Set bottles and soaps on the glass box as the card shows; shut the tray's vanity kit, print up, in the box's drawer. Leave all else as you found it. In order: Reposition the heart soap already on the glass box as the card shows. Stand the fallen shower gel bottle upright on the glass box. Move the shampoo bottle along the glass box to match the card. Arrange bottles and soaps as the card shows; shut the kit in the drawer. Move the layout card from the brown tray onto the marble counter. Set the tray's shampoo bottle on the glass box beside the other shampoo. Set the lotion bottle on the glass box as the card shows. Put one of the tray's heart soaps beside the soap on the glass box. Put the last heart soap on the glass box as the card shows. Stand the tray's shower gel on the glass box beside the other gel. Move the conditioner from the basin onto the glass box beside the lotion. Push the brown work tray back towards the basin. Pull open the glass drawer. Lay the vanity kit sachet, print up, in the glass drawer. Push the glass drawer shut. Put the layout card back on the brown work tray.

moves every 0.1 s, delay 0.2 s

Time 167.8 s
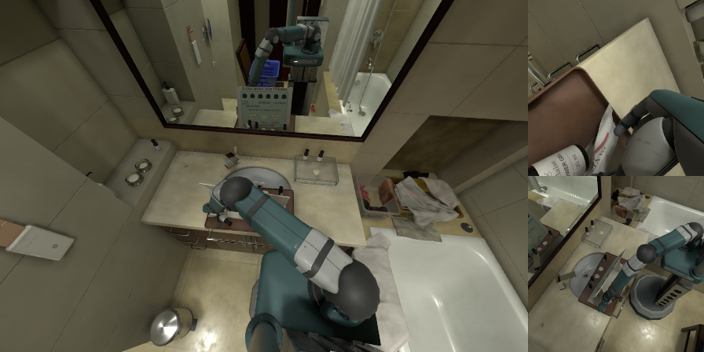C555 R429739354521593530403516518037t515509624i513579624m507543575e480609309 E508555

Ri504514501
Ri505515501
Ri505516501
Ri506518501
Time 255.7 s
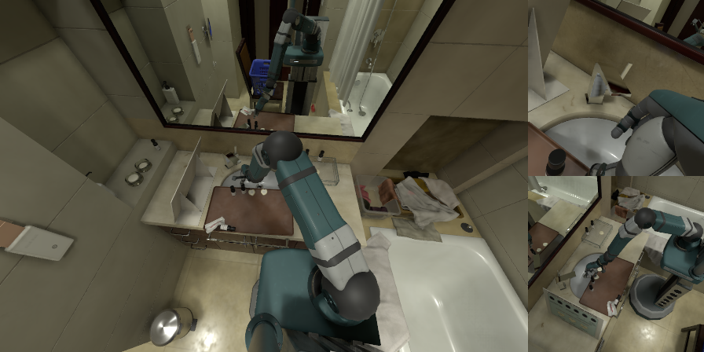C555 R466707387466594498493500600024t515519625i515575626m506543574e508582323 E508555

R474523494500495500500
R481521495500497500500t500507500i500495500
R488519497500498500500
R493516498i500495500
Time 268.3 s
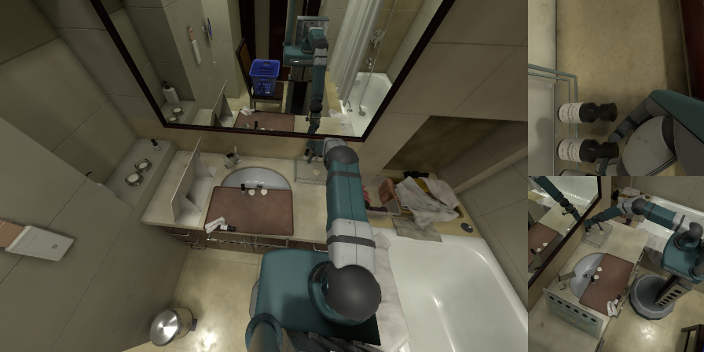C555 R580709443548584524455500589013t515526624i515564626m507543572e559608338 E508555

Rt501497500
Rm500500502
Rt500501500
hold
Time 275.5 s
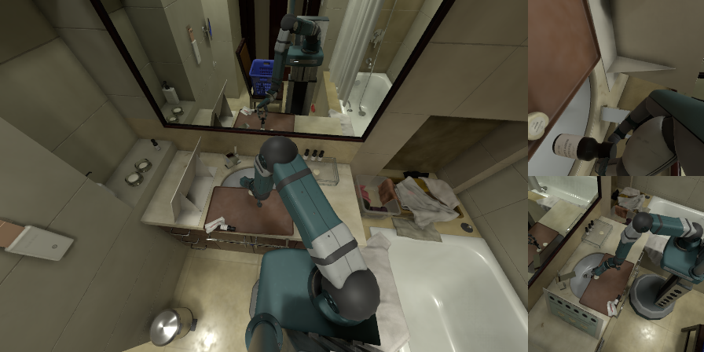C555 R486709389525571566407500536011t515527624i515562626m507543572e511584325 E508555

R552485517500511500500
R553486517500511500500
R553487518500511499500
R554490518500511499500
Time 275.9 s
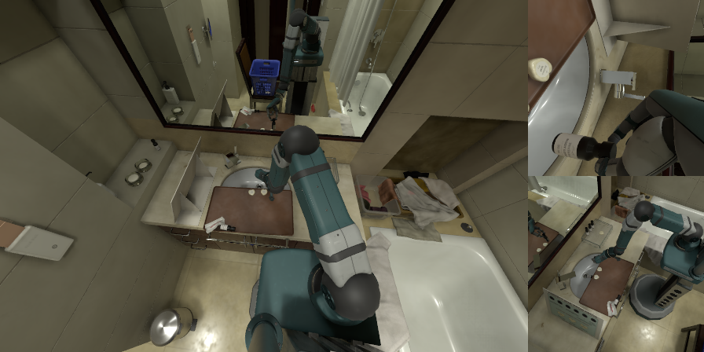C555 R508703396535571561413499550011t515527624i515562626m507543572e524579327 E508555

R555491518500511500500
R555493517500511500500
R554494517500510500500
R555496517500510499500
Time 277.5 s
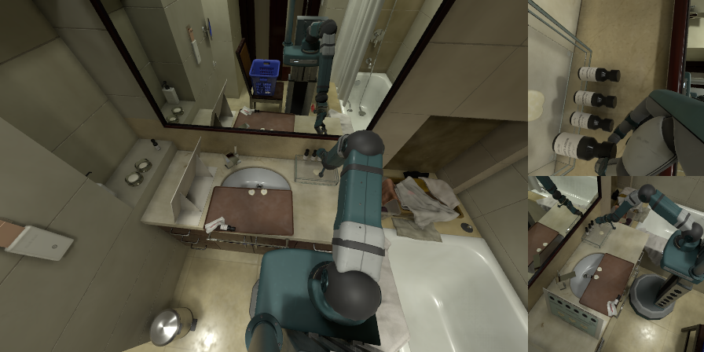C555 R599701424562571533454500589011t515527624i515562626m507543572e568590332 E508555

R533509522501504500500
R520509522
R509508518
R502505511
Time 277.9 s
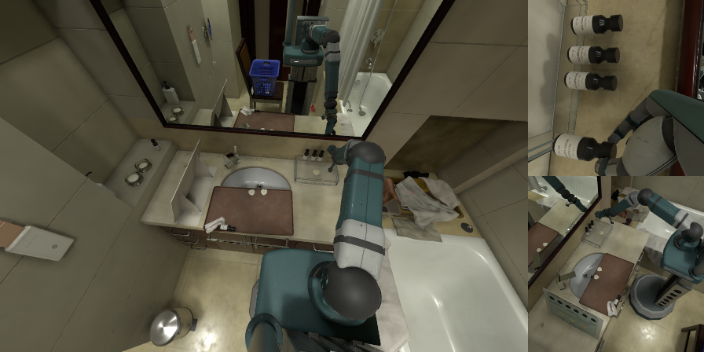C555 R613705432564571529460500591011t515527624i515562626m507543572e574602333 E508555

R499501504
hold
hold
hold
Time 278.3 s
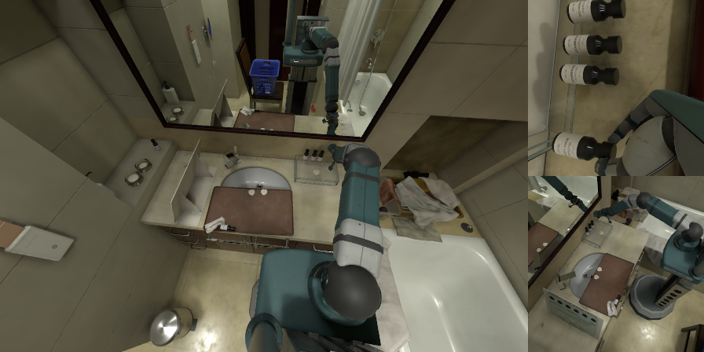C555 R614706435564571529459500591011t515527624i515562626m507543572e574606334 E508555

R499501504499501502500
R499502508498502504500
R499503510498502505500
R499504509498502505500
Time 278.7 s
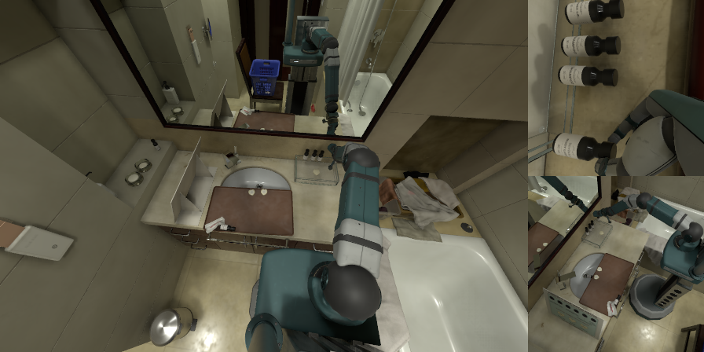C555 R614707437563573527461500592011t515527624i515562626m507543572e573608334 E508555

R500505505499502503500
R501507502499501501500t501502500i500499500
Rt500501500
Rt500499500i500501500
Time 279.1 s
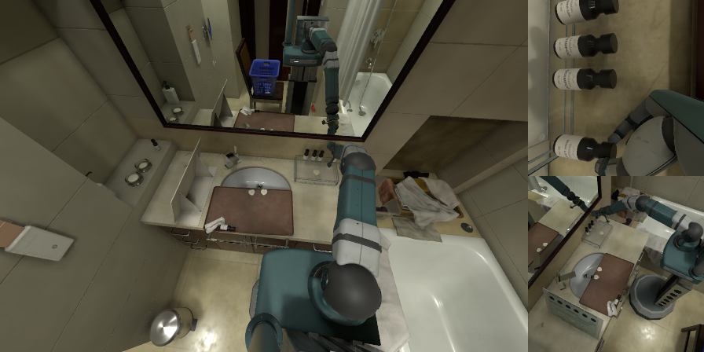C555 R614709440560576524463500593011t515527624i515562626m507543572e573613335 E508555

Rt500496500i500503500
Rt500494500i500506500
Rt500493500i500510500m500500501
Rt500498500i500508500
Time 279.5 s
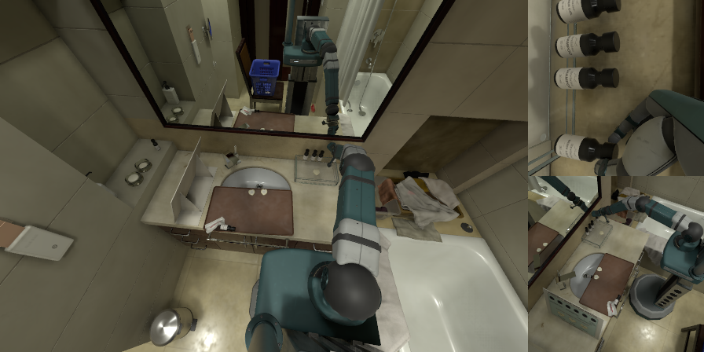C555 R614710439560576524463500593016t515523624i515565626m507543572e573614335 E508555

Rm499500502
Ri500501500
hold
hold
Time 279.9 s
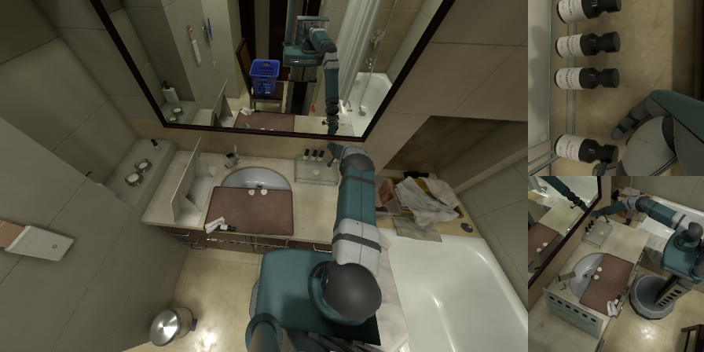C555 R614710439560576524463500593022t515521624i515573626m506543574e573614335 E508555

hold
R495495497500500500500
R487490494500499501500
R477484489500498501500
R469482483500498502500
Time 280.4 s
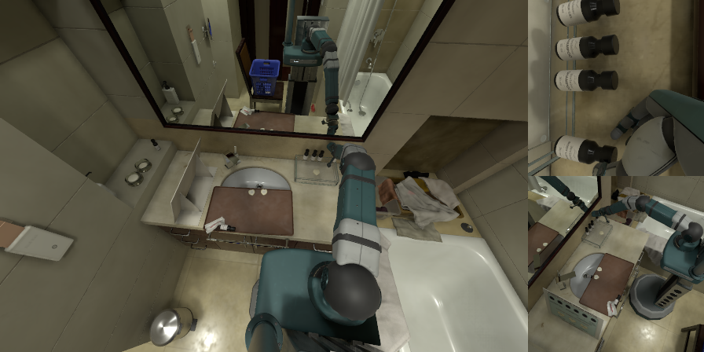C555 R611708438559577524462500593021t515521624i515573626m506543574e572609335 E508555

R463483477501499503500
R459486473501499505500
R456490472501499505500
R455494473500498505500t500495500i500505500
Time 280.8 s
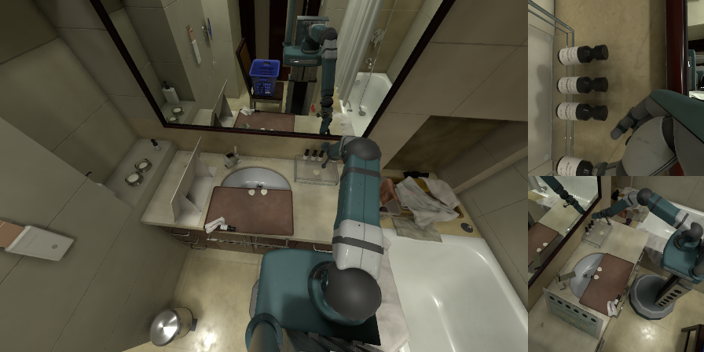C555 R596701429555579527460497592021t515521624i515573626m506543574e567592333 E508555

R453500475499496504500t500492500i500508500
R452504476499495503500
R451507478499494503500
R450508480498494502500
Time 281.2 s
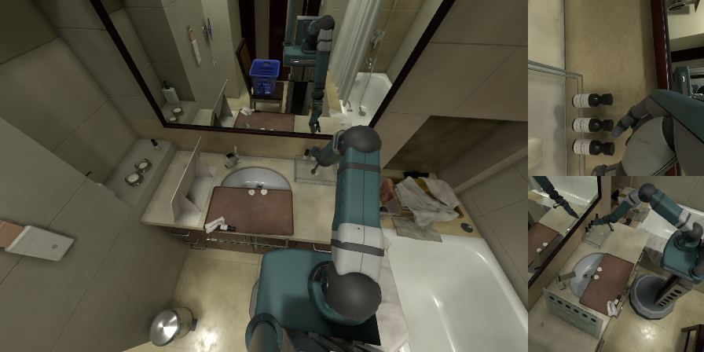C555 R576700418549582530456494589031t515515625i515579626m506543574e559582331 E508555

R450510480498493502500
R450510480498493502500
R450510480498492502500
R450510481498492501500
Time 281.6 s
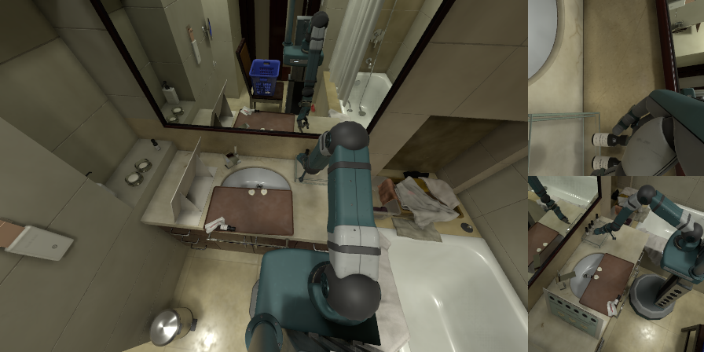C555 R556704410544584532447495585033t515513624i515580626m506543574e549580331 E508555

R449511481498491501500
R449512481498491501500
R450512481498491501500
R450512481498491501500
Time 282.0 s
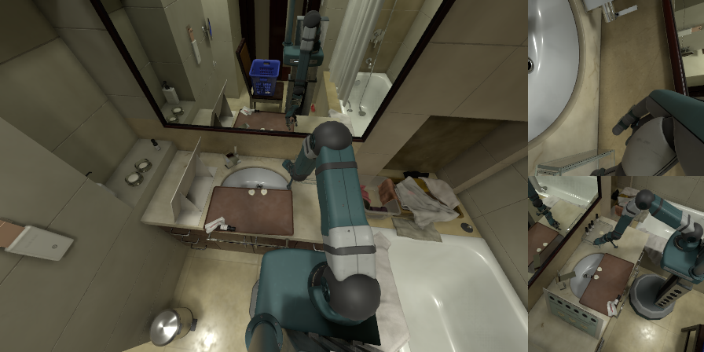C555 R532709401538585536436497576033t515513624i515580626m506543574e539581331 E508555

R449512482498491501500
R449513481498491501500
R449513481498491501500
R449513481498490501500
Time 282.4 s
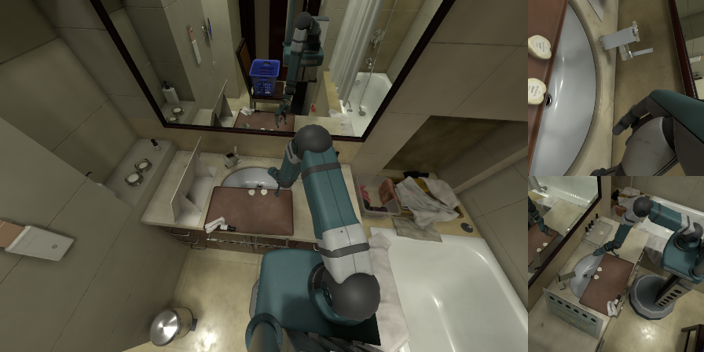C555 R514714394533587538427498568033t515513624i515580626m506543574e527583330 E508555

R449513482498490500500
R450512482498490500500
R452512482498491501500
R457511484498492501500
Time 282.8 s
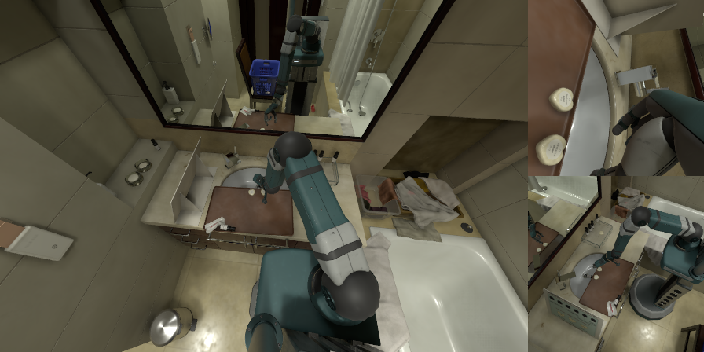C555 R493719387527588540418499557033t515513624i515580626m506543574e515587328 E508555

R467508488499494500500
R477506491499495500500
R487503495
hold
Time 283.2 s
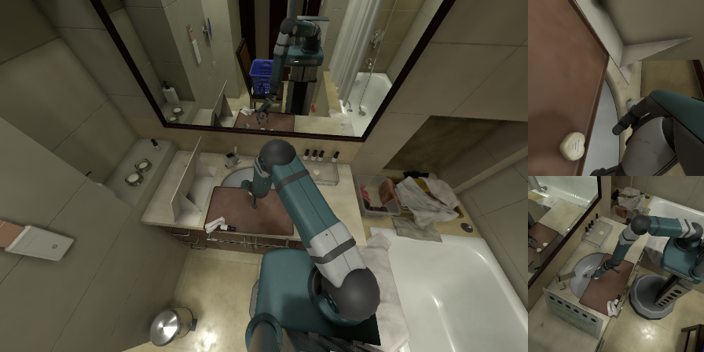C555 R479723382523589540413500549033t515513624i515580626m506543574e507591325 E508555

hold
hold
R501506501
R502513503500501500500
R505521506
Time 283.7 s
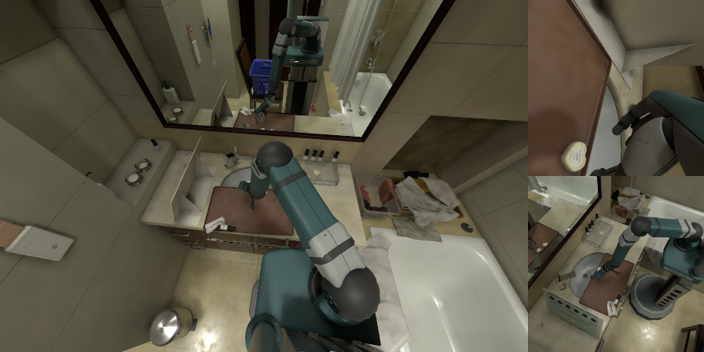C555 R478724381523589540413500549033t515513624i515580626m506543574e506592325 E508555

R506526507500502500500
R505525505
R503520503t501506500i500495500
R501516502
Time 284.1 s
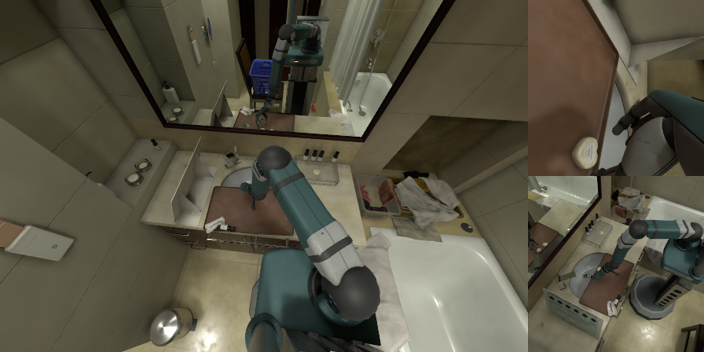C555 R480734384524589539414501551033t515513624i515580626m506543574e506601328 E508555

R500514500t500506500i500495500
R500509499t500505500i500494500
R500503500i500494500
Rt500504500i500493500
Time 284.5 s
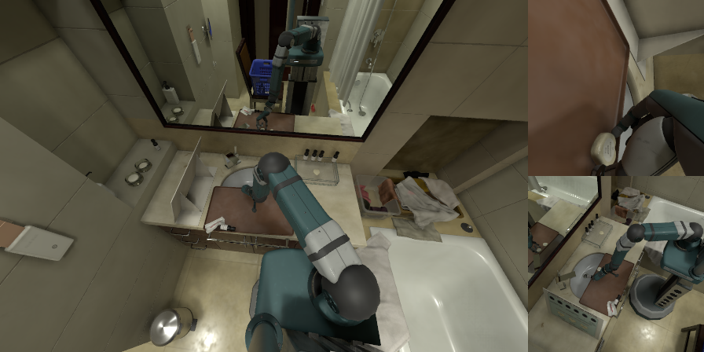C555 R480740384524589539414500551024t515520625i515575626m506543574e506607329 E508555

Rt500504500i500492500
Rt500502499i500495499m500500499
Rm500500498
R501499500
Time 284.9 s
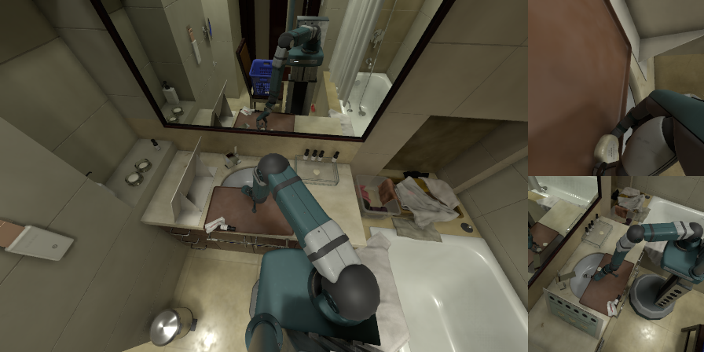C555 R480740384523589540414500551022t515521625i515573626m506543574e506607329 E508555

R502492500t500502500m500500498
R505484502500501500500
R516481506500503500500
R529481509500506500500
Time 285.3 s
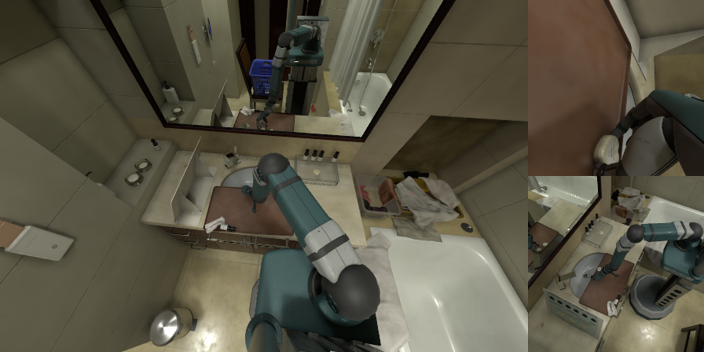C555 R480738384524589540414500551022t515520624i515572626m506543572e507604329 E508555

R541483514500509500500
R549486517500510500500
R552488518500511500500
R553488517500511500500
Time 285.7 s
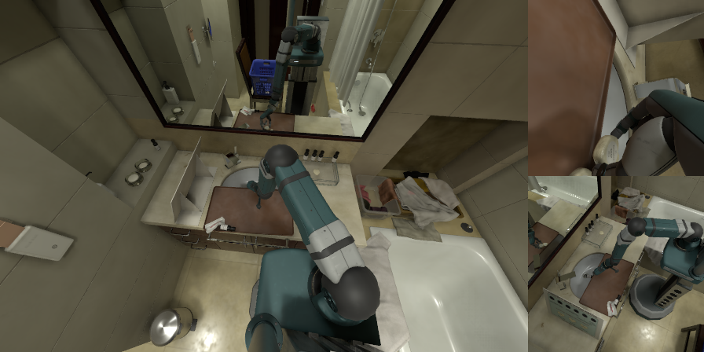C555 R496730389528589537420500561022t515520625i515572626m506543571e516597331 E508555

R554487518500511500500
R554488518500511499500
R554489518500511499500
R554489519500511500500
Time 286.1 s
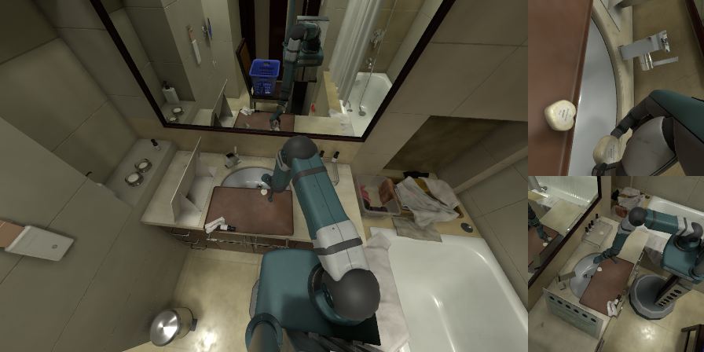C555 R515725396533589532430500571022t515520625i515572626m506543571e529592334 E508555

R554491519500510500500
R554492520500510499500
R553495521500510500500
R552497522501510500500
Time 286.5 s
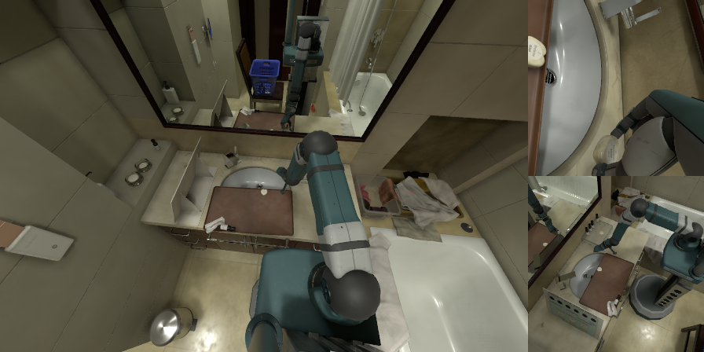C555 R540721404538589526443500582022t515520625i515572626m506543571e542591335 E508555

R549500520501509500500
R543502518500507499500
R531505514500505499500
R520509509500503500500
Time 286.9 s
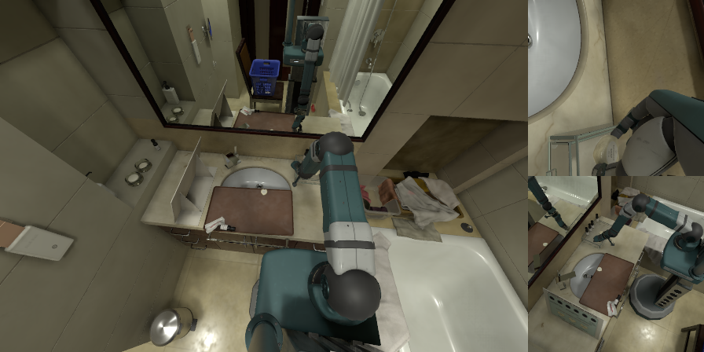C555 R558721412540589522453500588022t515520625i515572626m506543571e552594336 E508555

R511512504500502500500
R505513501501500499500
R502509500502498497500
R500504499503495495500
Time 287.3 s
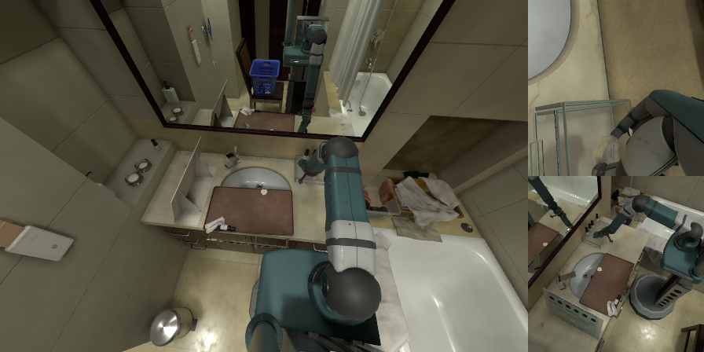C555 R566725415542589519457500590022t515520625i515572626m506543571e555600337 E508555

R499502498505491491500
R498502497508488487500
R499503497510487485500
R499503497511488484500
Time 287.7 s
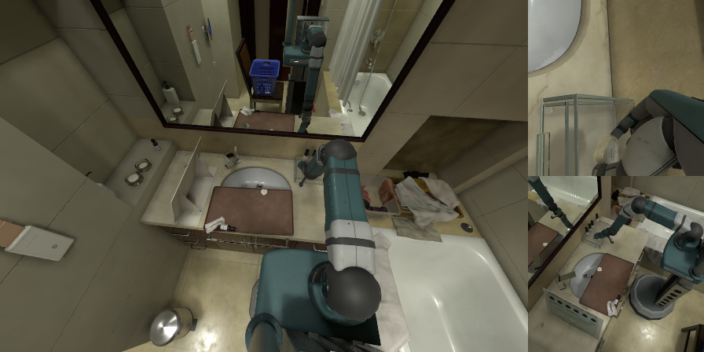C555 R566726415548583529449500586022t515520625i515572626m506543571e554602338 E508555

R499502498510491487500
R499502499507494491500i500498500m500500499
R500501499t500501500i500499500m500500499
Rt500499500i500501500m500500501
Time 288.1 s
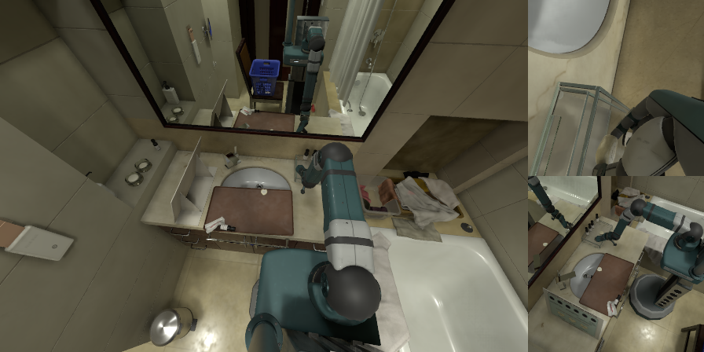C555 R566726415557567548436500577022t515520625i515572626m506543571e554606338 E508555

Rt500496500i500503500m500500501
Rt500494500i500505500
Rt500493500i500508500m500500501
Rt500496500i500506500m500500502
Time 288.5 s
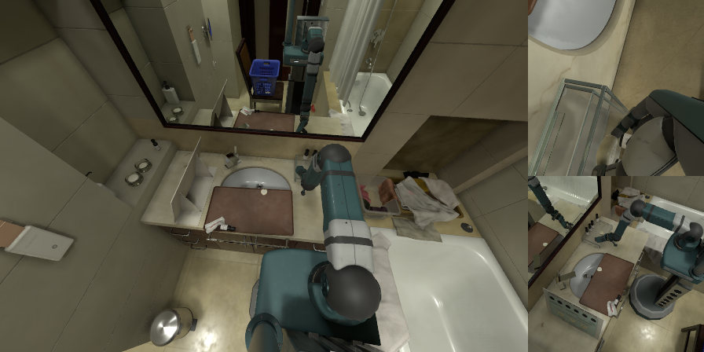C555 R566727415558565549435500576027t515517625i515575626m506543572e553607338 E508555

hold
hold
hold
Rm500500501
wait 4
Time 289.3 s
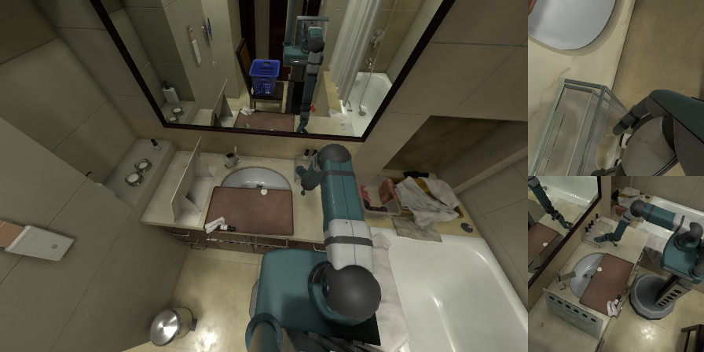C555 R566727415558565549435500576034t514513625i515581626m506543574e554607338 E508555

R498493499
R494486497501499500500
R483486491500497500500
R471491484500495500500i500499500
R461497479500493500500
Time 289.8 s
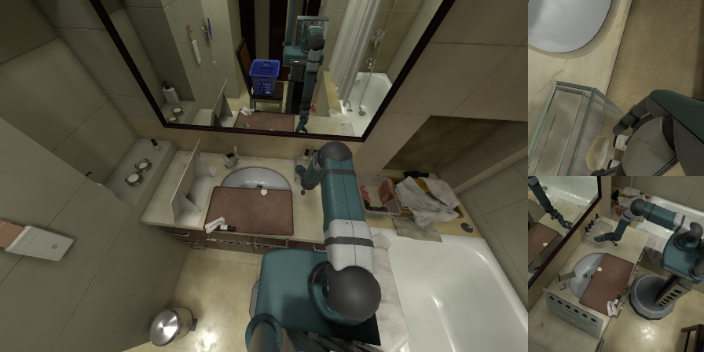C555 R563722413557564551434500575034t514513625i515581626m506543574e552602338 E508555

R455501477500491500500
R454504476500491500500
R454504476500491500500
R454504475500490500500
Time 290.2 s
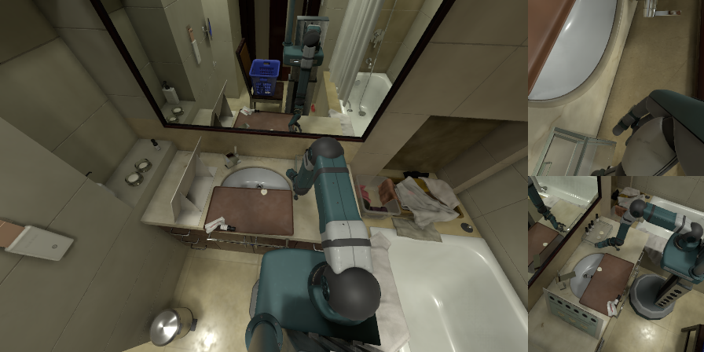C555 R542722403550564558424500565033t514513625i515580626m506543574e542599337 E508555

R453503475500490500500
R453504476500490500500
R453504476500490500500
R453504475500489500500
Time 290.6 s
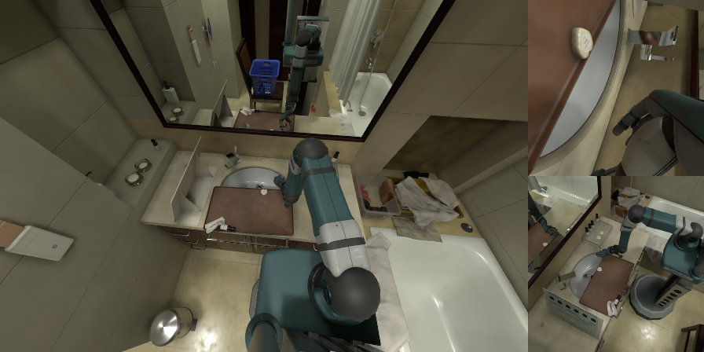C555 R523724393541564565416500554033t514513625i515580626m506543574e530599336 E508555

R454503475500489500500
R457503477500490500500
R461503480500491501500
R469503485499493501500
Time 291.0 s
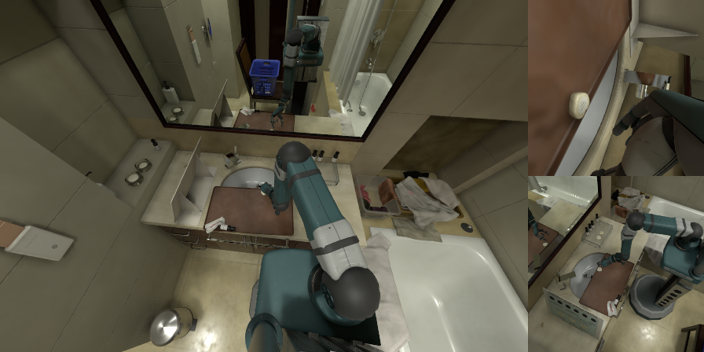C555 R506725384532564570409500542033t514513625i515580626m506543574e518600333 E508555

R478502489499495500500
R489500494500497500500
Rt501500500
R499500499
